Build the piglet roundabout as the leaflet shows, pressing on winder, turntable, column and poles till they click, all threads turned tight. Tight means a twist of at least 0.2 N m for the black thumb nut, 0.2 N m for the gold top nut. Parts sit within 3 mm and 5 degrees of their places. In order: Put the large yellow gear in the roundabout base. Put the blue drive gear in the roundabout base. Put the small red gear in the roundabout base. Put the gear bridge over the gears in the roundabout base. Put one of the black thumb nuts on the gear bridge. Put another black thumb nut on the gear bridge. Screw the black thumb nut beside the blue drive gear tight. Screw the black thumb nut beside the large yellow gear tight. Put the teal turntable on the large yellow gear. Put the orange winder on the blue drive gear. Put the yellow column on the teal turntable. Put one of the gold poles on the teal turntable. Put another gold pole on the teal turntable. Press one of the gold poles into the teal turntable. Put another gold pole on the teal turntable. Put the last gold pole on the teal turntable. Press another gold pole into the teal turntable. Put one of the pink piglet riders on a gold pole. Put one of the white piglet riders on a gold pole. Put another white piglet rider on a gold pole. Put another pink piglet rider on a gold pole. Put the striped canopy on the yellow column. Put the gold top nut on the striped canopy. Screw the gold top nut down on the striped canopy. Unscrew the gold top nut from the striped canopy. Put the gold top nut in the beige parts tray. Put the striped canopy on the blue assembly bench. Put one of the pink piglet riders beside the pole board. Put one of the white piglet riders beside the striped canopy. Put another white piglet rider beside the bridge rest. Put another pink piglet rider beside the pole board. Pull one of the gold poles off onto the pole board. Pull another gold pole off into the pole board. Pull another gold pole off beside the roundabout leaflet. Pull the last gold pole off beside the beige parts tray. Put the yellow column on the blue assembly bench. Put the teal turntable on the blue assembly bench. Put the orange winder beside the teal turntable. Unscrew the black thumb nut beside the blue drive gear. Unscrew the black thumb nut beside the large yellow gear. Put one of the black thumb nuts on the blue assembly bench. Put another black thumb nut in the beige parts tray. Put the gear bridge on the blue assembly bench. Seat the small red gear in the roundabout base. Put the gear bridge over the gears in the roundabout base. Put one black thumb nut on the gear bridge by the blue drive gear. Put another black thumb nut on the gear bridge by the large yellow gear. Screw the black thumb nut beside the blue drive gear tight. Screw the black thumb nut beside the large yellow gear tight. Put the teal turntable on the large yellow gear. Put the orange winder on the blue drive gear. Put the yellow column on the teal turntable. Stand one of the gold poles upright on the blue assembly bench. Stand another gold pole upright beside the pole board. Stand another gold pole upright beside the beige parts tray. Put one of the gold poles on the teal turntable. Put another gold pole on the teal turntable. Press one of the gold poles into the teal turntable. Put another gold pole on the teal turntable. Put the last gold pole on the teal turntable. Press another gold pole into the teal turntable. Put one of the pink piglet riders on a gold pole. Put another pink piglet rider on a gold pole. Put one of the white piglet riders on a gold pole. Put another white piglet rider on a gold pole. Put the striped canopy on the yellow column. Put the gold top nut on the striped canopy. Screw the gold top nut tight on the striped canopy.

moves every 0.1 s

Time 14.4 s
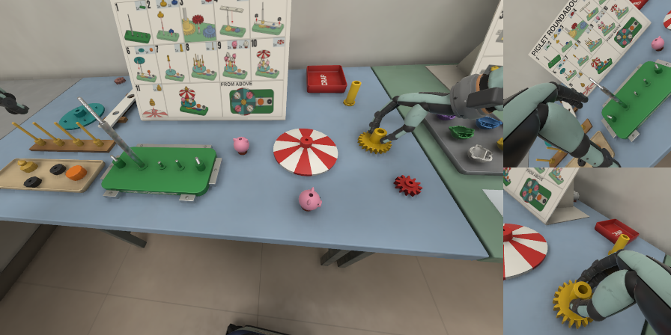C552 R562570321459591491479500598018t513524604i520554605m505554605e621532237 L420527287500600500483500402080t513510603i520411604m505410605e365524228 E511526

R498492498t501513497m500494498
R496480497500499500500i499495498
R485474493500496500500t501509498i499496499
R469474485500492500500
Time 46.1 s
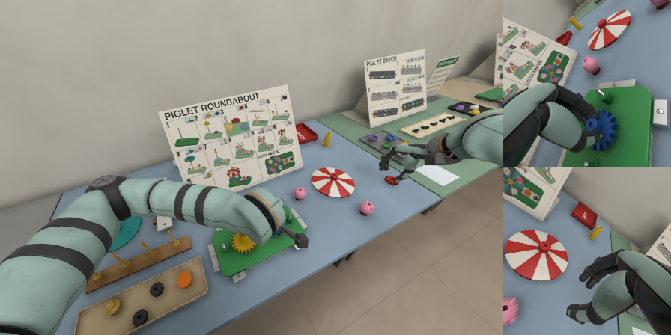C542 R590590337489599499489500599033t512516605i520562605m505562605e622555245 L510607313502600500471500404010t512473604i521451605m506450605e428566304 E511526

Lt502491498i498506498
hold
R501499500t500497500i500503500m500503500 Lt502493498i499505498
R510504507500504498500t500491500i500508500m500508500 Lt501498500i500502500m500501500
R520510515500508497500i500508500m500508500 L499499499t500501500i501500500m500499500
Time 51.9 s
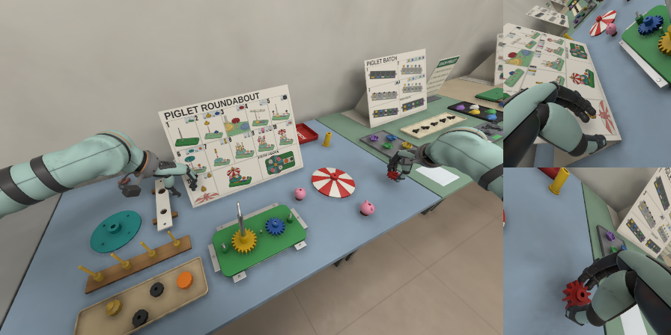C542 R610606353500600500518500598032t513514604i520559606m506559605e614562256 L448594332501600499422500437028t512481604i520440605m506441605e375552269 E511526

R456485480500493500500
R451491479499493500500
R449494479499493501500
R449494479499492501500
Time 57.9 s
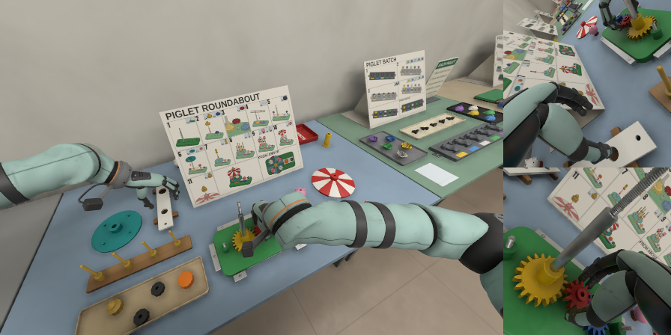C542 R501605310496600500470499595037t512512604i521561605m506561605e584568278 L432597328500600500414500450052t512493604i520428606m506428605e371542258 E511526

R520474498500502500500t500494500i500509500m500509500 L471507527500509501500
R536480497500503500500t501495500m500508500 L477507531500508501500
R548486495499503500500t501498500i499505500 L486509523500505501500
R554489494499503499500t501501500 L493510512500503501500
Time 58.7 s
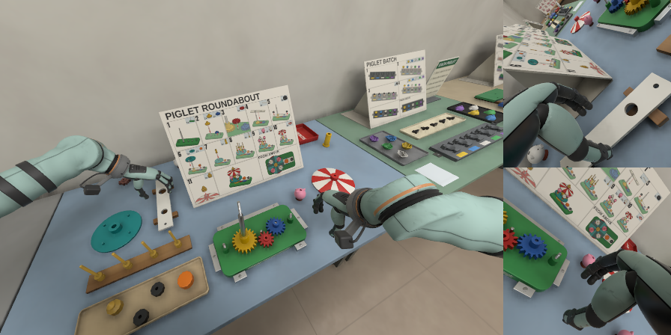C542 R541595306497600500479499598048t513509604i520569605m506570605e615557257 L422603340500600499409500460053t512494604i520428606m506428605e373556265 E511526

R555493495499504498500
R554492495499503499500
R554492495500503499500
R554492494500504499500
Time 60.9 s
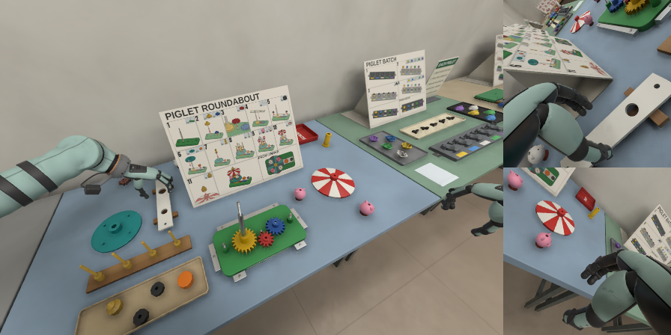C542 R605587301500600500493500600048t513509604i520569605m506570605e629531207 L422604340500600500409500460053t512494604i520428606m506428605e373556265 E511526

L502513500
L501516499
L500516499
L500513499
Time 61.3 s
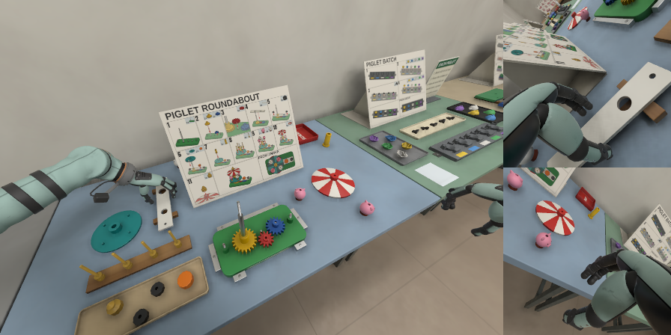C542 R605587301500600500493500600048t513509604i520569605m506570605e629531207 L423611340501600500409501460053t512494604i520428606m506428605e374560266 E511526

L500509499
hold
hold
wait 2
Lt500496500i500502500m500503500
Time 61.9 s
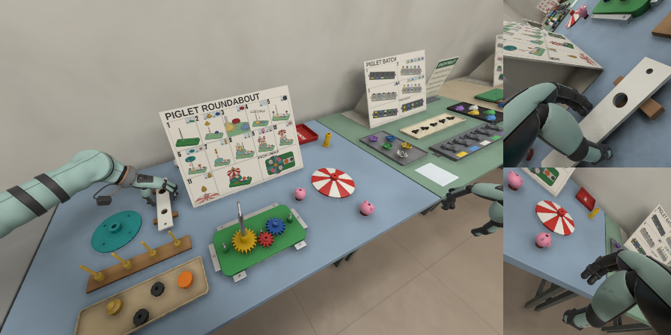C542 R605587301500600500493500600048t513509604i520569605m506570605e629531207 L423613340500600500409500460053t512494604i520428606m506428605e374562266 E511526

Lt500494500i500504500m500505500
Li500504500
Lt500495500i500505500m500505500
Lt500496500i500505500m500505500
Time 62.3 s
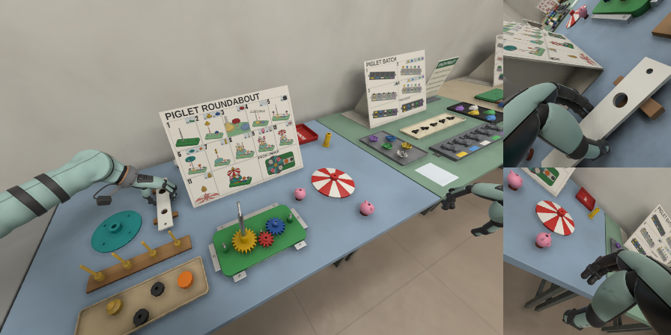C542 R605587301500600500493500600048t513509604i520569605m506570605e629531207 L423613340500600500409500460042t513488604i520433606m506434605e374562266 E511526

Lt500496500i500505500m500505500
Lt500496500i500505500m500505500
Lt500501500i500506500m499500500
Lt500498500i500501500m500501500
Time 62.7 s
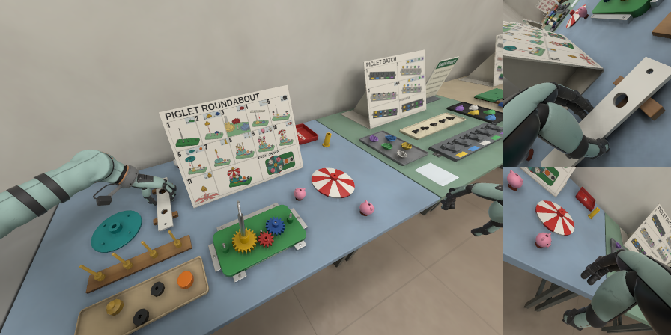C542 R605587301500600500493500600048t513509604i520569605m506570605e629531207 L423613340500600500409500460038t512488605i520438606m505436605e374562266 E511526

Lt501493499i500502499m500502499
Lt501488498i499503499m500505499
Lt501488498i499505499
L500496499i499506499m500506498
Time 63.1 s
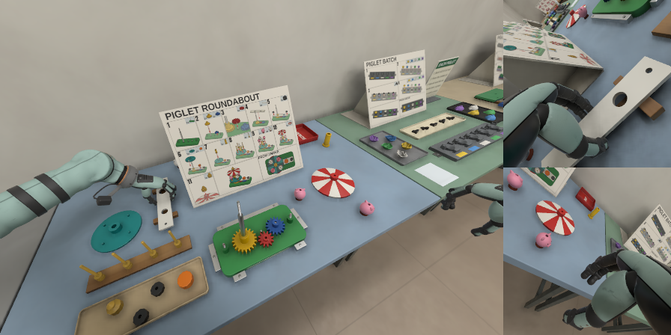C542 R605587301500600500493500600048t513509604i520569605m506570605e629531207 L423613340500600500409500460036t513485604i520437605m505437605e374562266 E511526

L500485499
L501470497500499500500
R500498499 L506458491500494500500m499506499
L511452486500489500500
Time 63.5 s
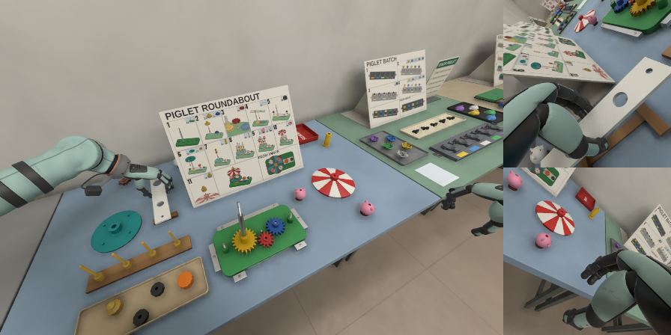C542 R605587301500600500493500600048t513509604i520569605m506570605e629531207 L424599338500600500411500454035t513485604i520437605m505437605e372554264 E511526

L513455485500488500500
L511463488500490500500
L506479493
L502492497500499499500
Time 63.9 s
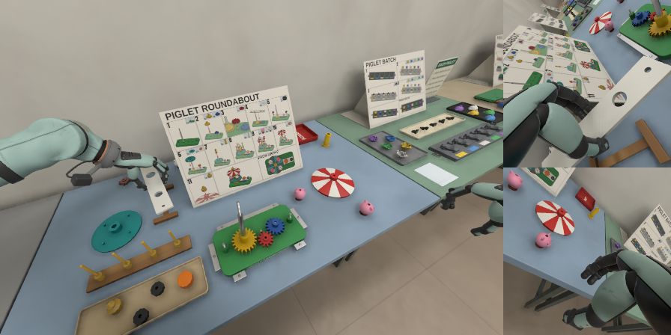C542 R605587301500600500493500600048t513509604i520569605m506570605e629531208 L428587335500600501417500444035t513485604i520437605m505437605e371542260 E511526

L499498499
hold
B500500501
B497497508
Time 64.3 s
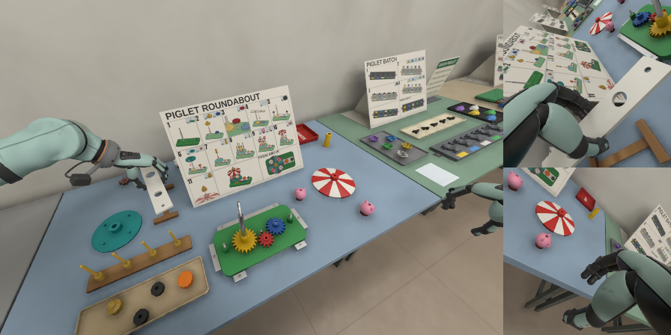C542 R605587301500600500493500600048t513509604i520569605m506570605e629531207 L428587334500600501417501444035t513485604i520437605m505437605e371542260 E511526

B493493520
R501498497500500500500 Lt499489498 B489488534
R501498497 B485483546
B482478557
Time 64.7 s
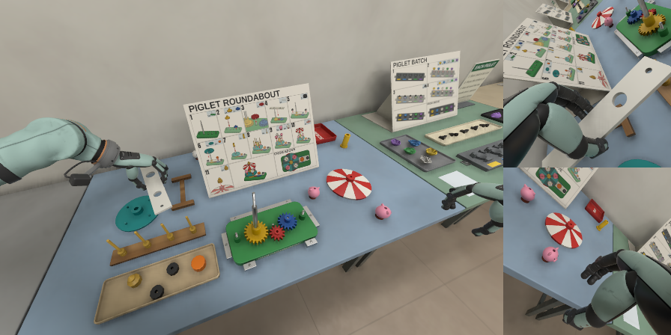C542 R605586300500600500493500600048t513509604i520569605m506570605e629531205 L428587334500600501417501444035t512485604i520437605m505437605e372541263 E511526

B480475565
B478474570
B478473572
B478473571
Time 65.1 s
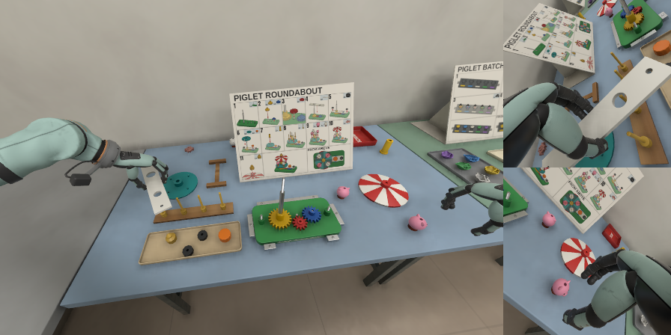C542 R605587301500600500493500600048t513509604i520569605m506570605e629531206 L428587335501600501417501444035t512485604i520437605m505437605e372542265 E511526

B479475566
B481478559
B485482549
B488486537
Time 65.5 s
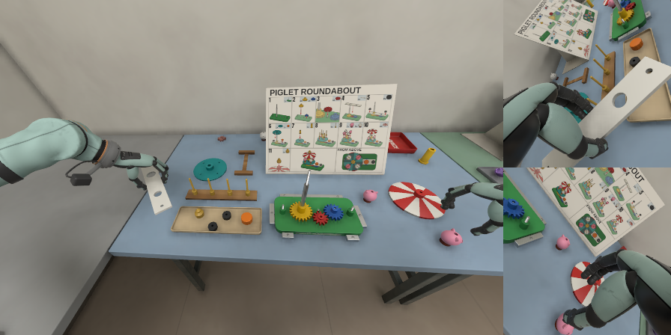C542 R605587301500600500493500600048t513509604i520569605m506570605e629531207 L428587335500600501417501444035t512485604i520437605m505437605e371542263 E511526

B492491524
B497497510
hold
hold
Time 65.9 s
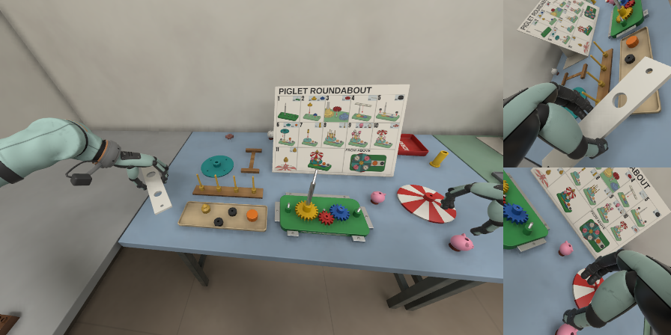C542 R605587301500600500493500600048t513509604i520569605m506570605e629531208 L428587335500600500417501444035t512485604i520437605m505437605e371542260 E511526

hold
Lt502489498
hold
hold
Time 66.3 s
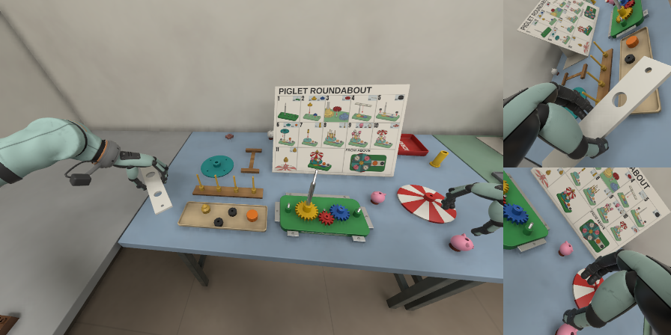C542 R605587301500600500493500600048t513509604i520569605m506570605e629531208 L428587334500600501417501444035t513485604i520437605m505437605e371542260 E511526

hold
L519494497500496500500
L540488495500491500500
L548485495500490500500
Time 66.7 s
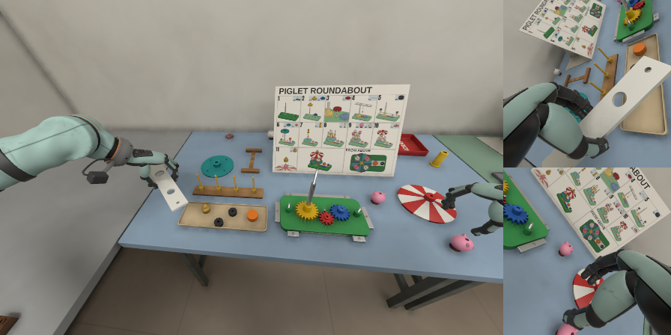C542 R605587301500600500493500600048t513509604i520569605m506570605e629531208 L439584333500600500422500437035t513486604i520437605m505437605e372543263 E511526

L550485495500490500500
L551485495501489499500
L550485494501489499500
L550485494500489499500t500489498
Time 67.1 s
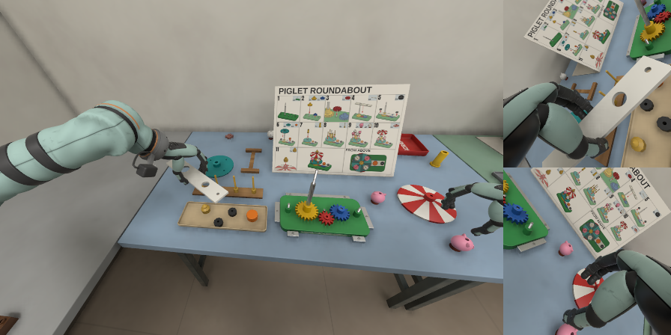C542 R605587301500600500493500600048t513509604i520569605m506570605e629531208 L462578331500600501433500425035t513485604i520437605m505437605e380548277 E511526

L550485494500489499500
L551485494500489499500
L551485494500489499500
L550485495500489499500
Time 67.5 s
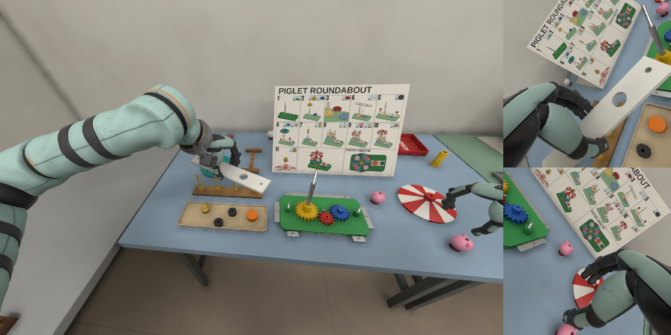C542 R605587301500600500493500600048t513509604i520569605m506570605e629531207 L484572329500600500447500415035t513486604i520437605m505437605e398547293 E511526

L550485495500489500500
L550485494501489500500
L550485494501489499500
L549486494500490499500
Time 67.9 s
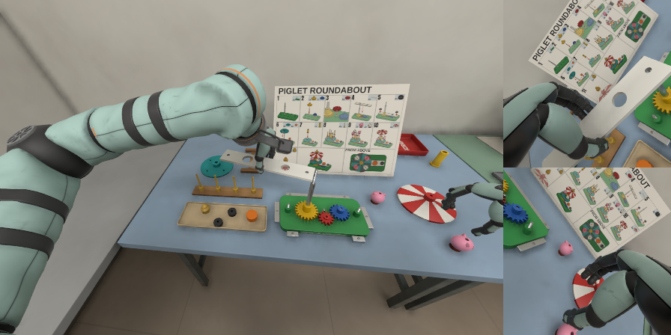C542 R605587301500600500493500600048t513509604i520569605m506570605e629531207 L507566327499600500462500407035t513486604i520437605m505437605e421538303 E511526

L549487494500490499500
L550490495500489499500e557488503
L550494495500489499500
L551498494500489499500
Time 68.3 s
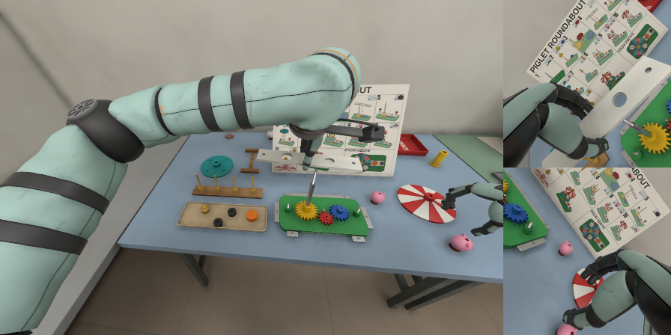C542 R605587301500600500493500600048t513509604i520569605m506570605e629531207 L529563325499600500478500402035t512486604i520437605m505437605e447531304 E511526

L548502494500490498500
L536507496501492498500
L521511498501495499500
L509508499
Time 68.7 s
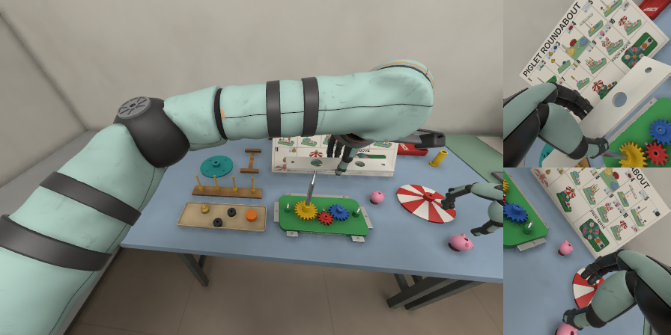C542 R604587301500600500493500600048t513509604i520569605m506570605e628531208 L544567324499600501488501401035t512486604i520437605m505437605e465529300 E511526

L501502499
hold
hold
L499506498499500500500
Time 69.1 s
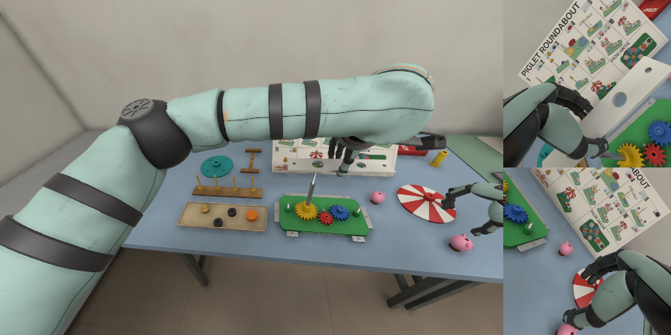C542 R604587301500600500493500600048t513509604i520569605m506570605e629531208 L544568324499600501488501401035t512486604i520437605m505437605e466530300 E511526

L499514498t499489498m501506498
L498522498
L498529499
L499532499
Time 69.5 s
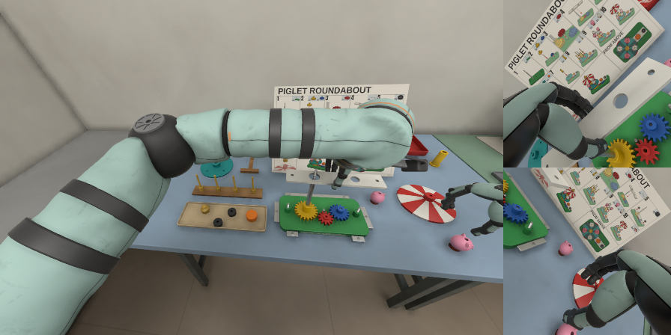C542 R604587301500600500493500600048t513509604i520569605m506570605e628531208 L544579323499600500488500401035t511486604i520438605m506437605e466535301 E511526

L499532499
L498532499
L498531499t502489499e501526502
L499530499
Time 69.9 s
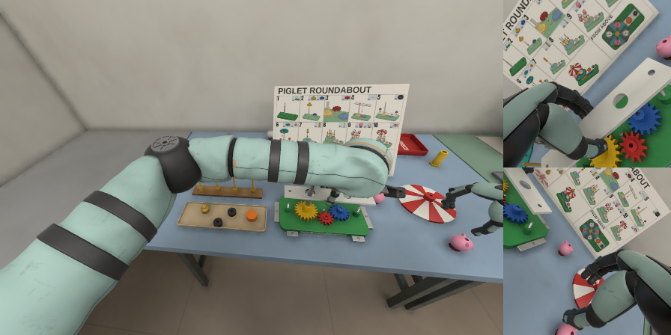C542 R604587301500600500493500600048t513509604i520569605m506570605e628531207 L544594323499600500488500401035t511486604i520438605m506437605e466545302 E511526

L499527499
L499516499
hold
hold
hold
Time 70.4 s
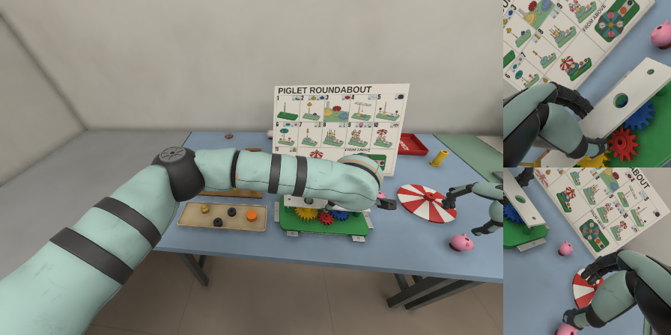C542 R604587301500600500493500600048t513509604i520569605m506570605e628531207 L544600323499600500488500401035t512486604i520438605m506438605e466550302 E511526

hold
hold
L498500500499499500500
L498501500498498499500
L498502499
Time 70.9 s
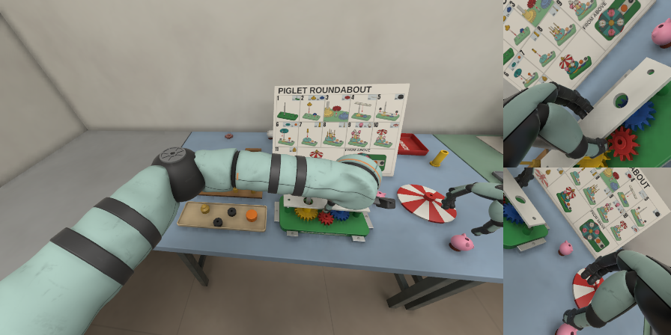C542 R604587301500600500493500600048t513509604i520569605m506570605e628531207 L544601323500600498490498401035t512486604i520438605m506438605e466551302 E511526

L498503499
L499503499
L499503499
L499503499
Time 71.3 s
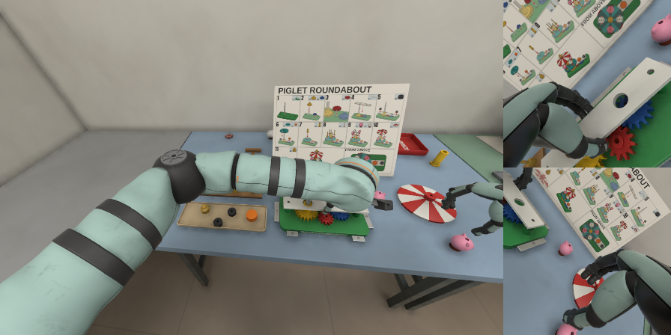C542 R604587301500600500493500600048t513509604i520569605m506570605e628531207 L544603323500600498490498401035t512486604i520438605m506438605e466552302 E511526

L499503499
hold
hold
hold
Lt502488498m499506498
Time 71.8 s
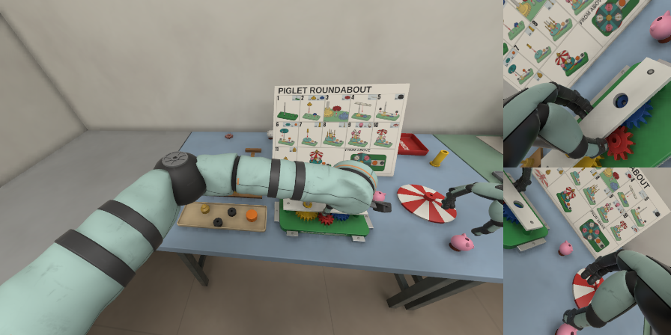C542 R604587301500600500493500600048t513509604i520569605m506570605e628531207 L544604323500600498490498401035t512486604i520438605m506438605e466553302 E511526

hold
L499501499
L499504499
L499506499
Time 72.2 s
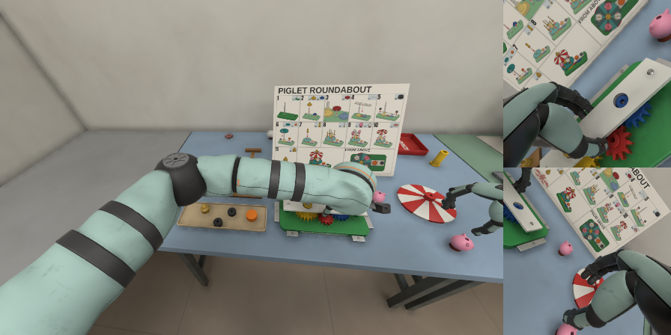C542 R604587301500600500493500600048t513509604i520569605m506570605e628531207 L544606323500600498490498401035t513486604i520438605m505438605e466553302 E511526

L498505499
L498502499
hold
L499499499
hold
Rt500503500i500497500m500497500 Lt501491499i500504500m500504500
